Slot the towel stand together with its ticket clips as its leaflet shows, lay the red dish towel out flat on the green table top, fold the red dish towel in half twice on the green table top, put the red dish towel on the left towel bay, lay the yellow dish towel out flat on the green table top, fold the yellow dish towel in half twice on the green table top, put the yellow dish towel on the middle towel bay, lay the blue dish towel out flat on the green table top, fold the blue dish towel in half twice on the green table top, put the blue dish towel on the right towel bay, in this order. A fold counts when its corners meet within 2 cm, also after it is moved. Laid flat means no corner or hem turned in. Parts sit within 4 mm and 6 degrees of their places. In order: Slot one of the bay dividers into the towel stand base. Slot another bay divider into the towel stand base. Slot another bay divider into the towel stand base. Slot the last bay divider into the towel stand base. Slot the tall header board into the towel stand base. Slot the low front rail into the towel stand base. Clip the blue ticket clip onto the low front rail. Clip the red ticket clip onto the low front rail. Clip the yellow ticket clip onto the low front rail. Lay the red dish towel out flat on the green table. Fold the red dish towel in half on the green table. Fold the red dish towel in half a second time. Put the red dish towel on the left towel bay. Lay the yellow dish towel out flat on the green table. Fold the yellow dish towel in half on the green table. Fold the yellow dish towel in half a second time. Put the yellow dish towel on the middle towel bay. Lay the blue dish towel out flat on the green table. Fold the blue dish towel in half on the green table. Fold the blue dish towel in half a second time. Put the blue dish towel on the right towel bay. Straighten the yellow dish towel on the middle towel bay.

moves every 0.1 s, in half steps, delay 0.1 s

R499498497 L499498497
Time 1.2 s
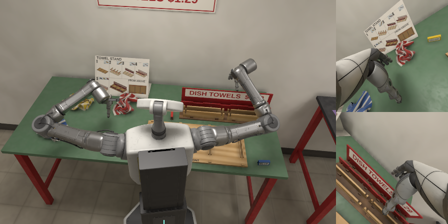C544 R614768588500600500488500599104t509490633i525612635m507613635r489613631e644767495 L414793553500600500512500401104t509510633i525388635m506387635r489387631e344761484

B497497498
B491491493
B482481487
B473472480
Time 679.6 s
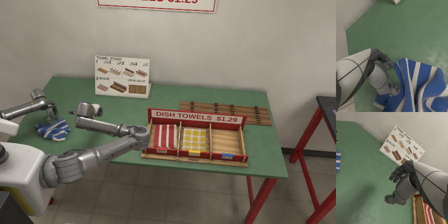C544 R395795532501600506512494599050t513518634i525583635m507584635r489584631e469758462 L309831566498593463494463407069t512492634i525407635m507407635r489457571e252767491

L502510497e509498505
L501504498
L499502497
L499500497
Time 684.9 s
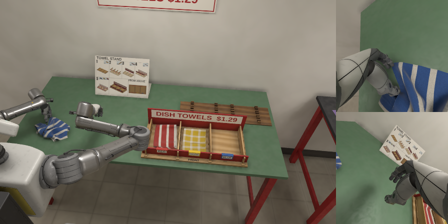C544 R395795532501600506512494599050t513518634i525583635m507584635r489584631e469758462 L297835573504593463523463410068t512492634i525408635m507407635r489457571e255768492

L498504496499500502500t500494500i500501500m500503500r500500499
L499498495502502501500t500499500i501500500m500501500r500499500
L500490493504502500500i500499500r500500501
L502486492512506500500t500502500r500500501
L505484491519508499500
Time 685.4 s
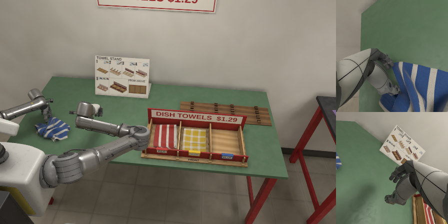C544 R395795533501600506512494599050t513518634i525583635m507584635r489584631e469758462 L297835573504594465522465409065t512490634i526408635m507408635r489456571e253768491

L507488488523510500500
L507494488525512501500
L507498488527514502500
L507498488526512499500
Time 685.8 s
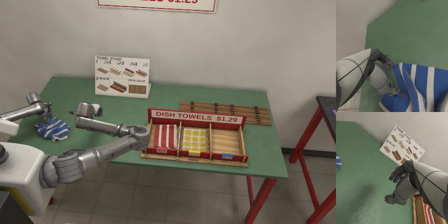C544 R395795532501600506512494599050t513518634i525583635m507584635r489584631e469758462 L299833572501598480515481403066t512491634i525408636m507408635r489457572e246770487

L507500488522510499500
L503504490516508500500
L504508493512506500500
L503514495507504500500
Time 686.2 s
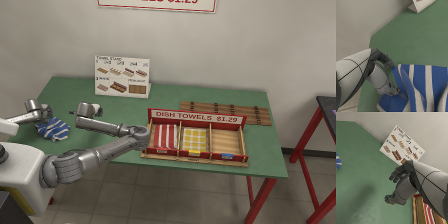C544 R395795532501600506512494599050t513518634i525583635m507584635r489584631e469758462 L300833571499600497508497400066t512491634i525408636m507408635r489457572e241774481

L502516497
L500516496
L500514496503502499500
L499512497
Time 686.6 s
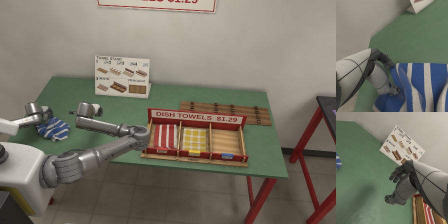C544 R395795532501600506512494599050t513518634i525583635m507584635r489584631e469758462 L300837570499600500506500400066t512491634i525408636m507408635r489457572e241777480

L499510497
L501506498
L501504498
Le503496506
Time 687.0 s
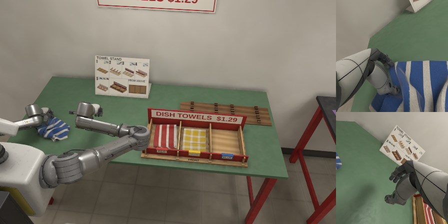C544 R394795532501600506512494599050t513518634i525583635m507584635r489584631e469758462 L300839570499600501505501400067t512491634i525408636m507408635r489457572e241778479

Lt500499500
hold
hold
Li501501500m501500501
L499504497
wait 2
L499506497
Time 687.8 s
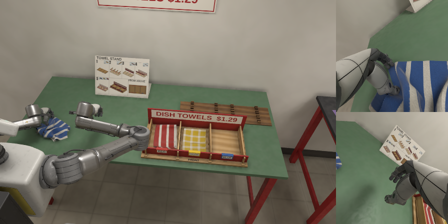C544 R395795532501600506512494599050t513518634i525583635m507584635r489584631e469758462 L300839570499600502505502400066t512491634i526408635m507408635r489457572e241777479

hold
Lt500498500
Li499500500
Lm500499501
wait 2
Lt501496500i500503500m500503500
Lt501495500i500505500m500505500
hold
L499504497t501495500i500505500m500505500
Lt501495500i500505500m500505500
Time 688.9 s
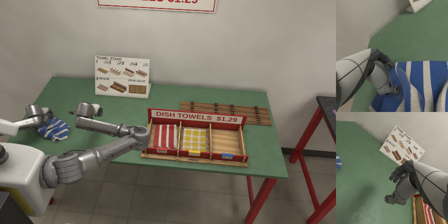C544 R395795532501600506512494599050t513518634i525583635m507584635r489584631e469758462 L300839570499600502505502400060t512489634i525412635m507412635r489457572e241777479

Li500505500m500505500
Lt501495500i500505500m500505500
Li500505500m500505500
Lt501495500i500505500m500505500
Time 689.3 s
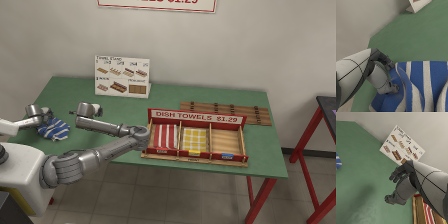C544 R395795532501600506512494599050t513518634i525583635m507584635r489584631e469758462 L300839570500600501505502400051t513485634i525417635m507417635r489457572e241777479

Li500505500m500505500
L499506497t501496500i500505500m500505500
Lt501496500i500505500m500505500
Lt501496500i500505500m500505500
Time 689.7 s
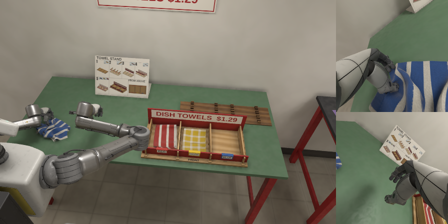C544 R395795532501600506512494599050t513518634i525583635m507584635r489584631e469758462 L300839571500600502505502400043t513482634i525421636m507423635r489457572e241777479

Lt501495500i500506500m500505500
L500504496i500506500m500505500
Lt501495500i500506500m500505500
L498506496t501496500i500506500m500505500
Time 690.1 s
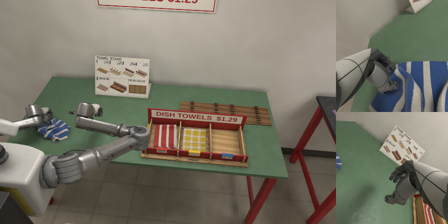C544 R395795532501600506512494599050t513518634i525583635m507584635r489584631e469758462 L300839570500600502505502400033t514477634i525427636m507429635r489457572e241777479

Lt501496500i500506500m500505500
Lt501496500i500506500m500505500
Lt501496500i500506499m500505500
L499504497t501496500i500507499m500505500
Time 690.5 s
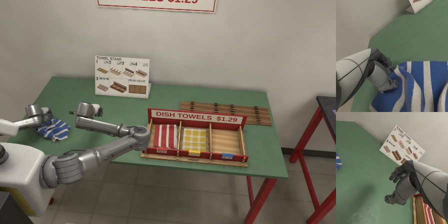C544 R395795532501600506512494599050t513518634i525583635m507584635r489584631e469758462 L300839571500600502505502400023t515473634i526432636m507435635r489457572e241777479

Lt501495500i500506500m500505500
L499504497m500505500
Lt501495500i500504500m500505500
L499506497t501495500i500506500m500505500
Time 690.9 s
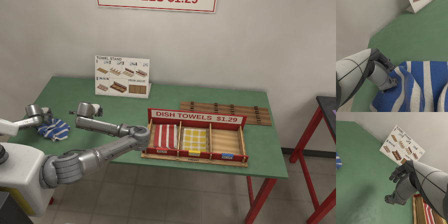C544 R395795532501600506512494599050t513518634i525583635m507584635r489584631e469758462 L300839571500600501505501400013t515469634i526439636m507441635r489457572e241777479

Lt501495500m500505500
Lt501495500i500505500m500505500
Lt501495500i500506499m500504500
Lt501495500
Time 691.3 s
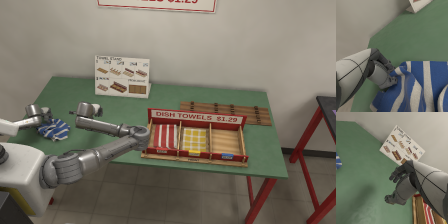C544 R395795532501600506512494599050t513518634i525583635m507584635r489584631e469758462 L300839571500600501505501400003t516465634i526445636m507447636r489457572e241777479

Lt501494500m500501500
L499506495t501491498i499503499m499505498r500500499
Lt502478493i497509497m498510495r500500497
L499506497t504467486i494515493m498516491
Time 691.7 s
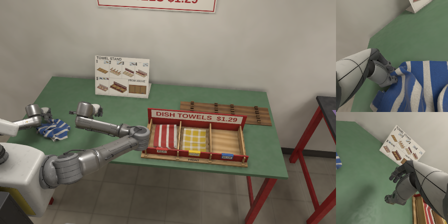C544 R395795532501600506512494599050t513518634i525583635m507584635r489584631e469758462 L300839570500600501505501400000t516463635i526448635m507447636r489457571e241777479

Lt504464484i494516493m498517490r500500497
L498504499t504465484r500500497
Lt504466484r500500497
Lt504466485r500500497
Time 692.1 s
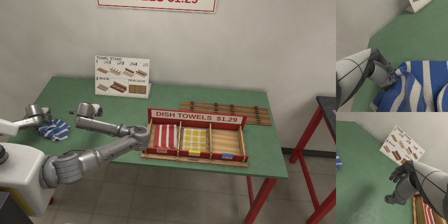C544 R395795532501600506512494599050t513518634i525583635m507584635r489584631e469758462 L300839570500600501505501400000t516462635i525449635m507449635r489456567e241777479

Lt504466485r500500497
Lt504466485r500499497
Lt504466484r500499497
Lt504466484r500499497
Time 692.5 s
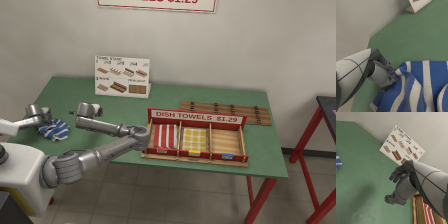C544 R395795532501600506512494599050t513518634i525583635m507584635r489584631e469758462 L300839570500600501505501400000t517462635i525449635m507449635r489456563e241777479

Rt500497500i500503500m500503500r500503500 L499502497t504466484r500499498
Rt499494500i500507500m500507500r500507500 L499498497t504466485
R502498497501500503500t499491499i500510500m500509500r500509500 L499492497t504466485r500498499
R503498495501500505500r500507500 L500482496t504466485
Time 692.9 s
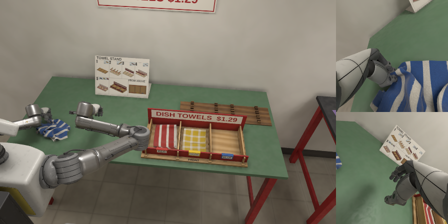C544 R395795532501600506512494599058t513514634i525588635m507588635r489589631e469758462 L300839570500600501505501400000t517461634i525449635m507449635r489455561e241777479

R504498493500498507500 L503474495t504466484
R504500493500498507500t500498500 L503468495502502501500t504466484
R505502491501498510500 L504464493t504466484
R509502489504498514500 L508460491500502500500t504466485
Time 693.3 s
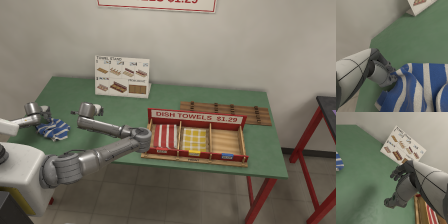C544 R395795532496600506512494599069t512508633i525594635m507593635r489594631e471758460 L301833570499600502504502400000t517461634i525449635m507449635r489453560e239776479

R511502485503498518500 L512452486498504499500t504466485
R512506479504498521500 L518442480496506500500t504466484
R513508477508498523500 L521436480496506500500t504466484e496466516
R513510477508498526500 L521436480496506500500t504466484e497464517
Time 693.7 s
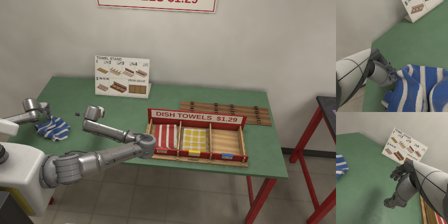C544 R397796529482598509511493599069t512508634i525594635m507593635r489594631e477761452 L304823567500600500501500400000t517461634i525448635m507449635r489453560e237772481

R515510478507498525500 L519436479496506500500t504466484e497464517
R515510478507498525500 L522436478496506500500t504466484
R512510479507498525500 L523436476496506502500t504466484
R512510479507498525500 L525440473496506502500t504466484
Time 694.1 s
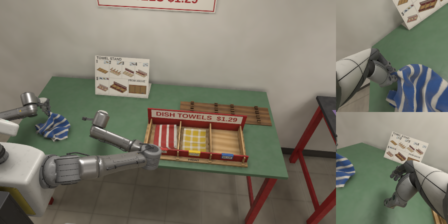C544 R399798525464592513511490599069t512508634i525594635m507593635r489594631e483765439 L308809562500600498497498400000t517461634i525448635m507449635r489453560e236764484

R510510483506498522500 L529440473496506502500t504466484
R509512484506498522500 L530444471496508502500t504466484
R507512483504498521500 L533444470495508504500t504466484i495516492
R507512483504498521500 L532446468495506504500t504466484
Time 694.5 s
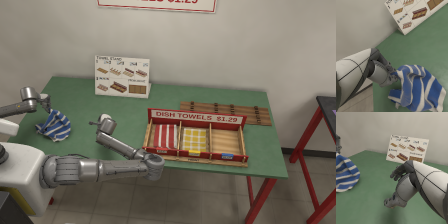C544 R401800521449585516511488599069t512508634i525594635m507593635r489594631e487769427 L315797557497600496492495400000t517461634i525448635m507449635r489453560e237759487

R507512483504498521500 L532446468495506504500t504466484
R507512483504498521500 L532446468495506504500t504467485
R506512485506498522500 L532444468496508502500t504467485
R506512485506498522500 L534444469498508503500t504467485e524466523
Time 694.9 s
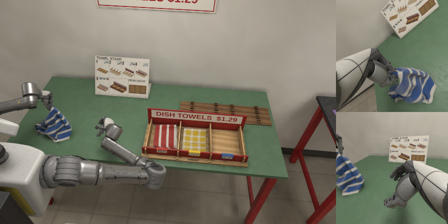C544 R402803518436575517511487599069t512508634i525594635m507593635r489594631e488773417 L322786550494600493487492401000t517461634i525448635m507449635r489453560e241753491

R504512484503500523500 L534446469497506505500t504467485
R505514482502502524500 L537448468497506505500t504467485
R504516481502506524500 L538452469497508505500t504467485
R502516480500510528500 L542456467497508505500t504467485
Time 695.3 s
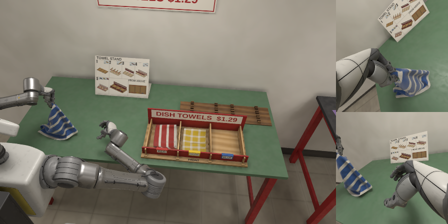C544 R403805515424563519514487598069t512508634i525594635m507593635r489594631e488778408 L330775544490599492483490402000t517461634i525448635m507449635r489453560e247747496

R501518482499512530500 L545458466497508505500t504467485e540462523
R501520482499514530500 L545460466497508505500t504467485e538444522
R499518481498516531500 L545460466498506503500t504467485e533436519
R500518479498516531500 L544462468500506504500t504467485e538432517
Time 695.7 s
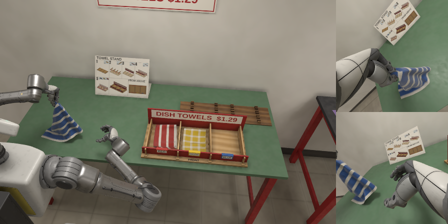C544 R404809512415545526525493597069t512508634i525594635m507593635r489594631e481788397 L340766537486599491477488403000t517461634i525448635m507449635r489453560e255738501

R499518481500514528500 L543464469500506504500t504467485e539438516
R497516485502512524500 L542468471498506503500t504467485e540444511
R495516488502510520500 L541476473498506503500t504467485e536454509
R494512490504508516500 L539476476t504467485e540458507
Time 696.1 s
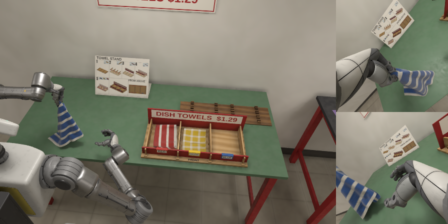C544 R404812509410527534535499594069t512508634i525594635m507593635r489594631e471799386 L350759531482598491474486404000t517461634i525448635m507449635r489453560e263725504

R494512490505506515500 L537482475501502503500t504467485e536458505
R494508490505504515500 L536480477502502501500t504467485e533456503
R495508493506504513500 L533484478502504501500t504467485
R495510493505506512500 L531486478t504467485
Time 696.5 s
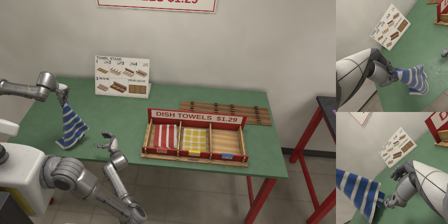C544 R403814507409517538539500592069t512508634i525594635m507593635r489594631e464805381 L357756527480598492472486405000t517461634i525448635m507449635r489453560e271715506

R494506494504504509500 L525488484500502500500t504467485
R495504497503502506500 L516490488t504467485e519480499
R497502498 L507494492t504467485
R498500496502500501500 L500496496500500500500t504467485
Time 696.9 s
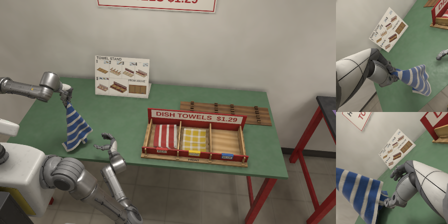C544 R402816507409509541541500591069t512508634i525594635m507593635r489594631e460808378 L363753524479598493471487405000t517461634i525448635m507449635r489453560e277711506

Lt504467485
Lt504467485
Lt504467485
Lt504467485
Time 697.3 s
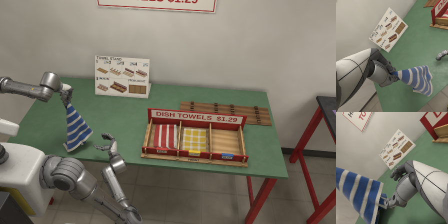C544 R402816507409509541541500591069t512508634i525594635m507593635r489594631e460808378 L364753524479597492471486405000t517461634i525448635m507449635r489453560e277710506

R497496498 Lt504467485
R494496499 L497498498t504467485
Lt504467485
Lt504467485
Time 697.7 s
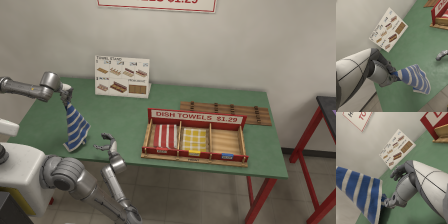C544 R402816507409509541541500591069t512508634i525594635m507593635r489594631e459808378 L364753524479598492471486405000t517461634i525448635m507449635r489453560e277710506

L497498498t504467485
Lt504467485
Lt504467485
Lt504467485
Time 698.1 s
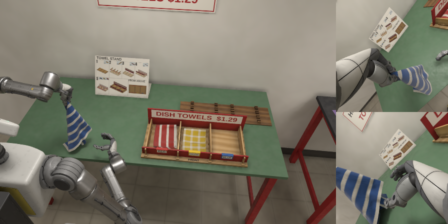C544 R402816507409509541541500591069t512508634i525594635m507593635r489594631e459808378 L363753524479598492471486405000t517461634i525448635m507449635r489453560e277710506

Lt504467485
Lt504467485
Lt504467485
Lt504467485
